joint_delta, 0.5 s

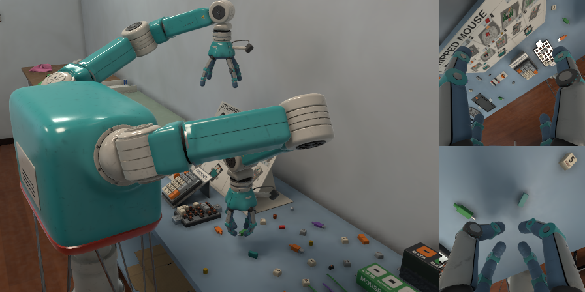R joints 96 56 -111 127 -99 57 81, 345 -204 78, 1 0 -100, -99 -13 -1, 29, tips 0 -22 123, 21 0 123, 0 21 123, -21 0 123. L joints 111 39 -72 65 -71 107 -37, 513 127 406, 0 0 -100, 0 -100 0, 126, tips 0 73 123, 73 0 123, 0 -73 123, -73 0 123. Torso joints 437. Base. Camera -262 -961 702, 54 76 -37, 82 -57 1

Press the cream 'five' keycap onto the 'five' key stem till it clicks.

R489673442477522473236500t500500500i500500500m500500500r500500500 L496501499504499497501500 T503 B500500500
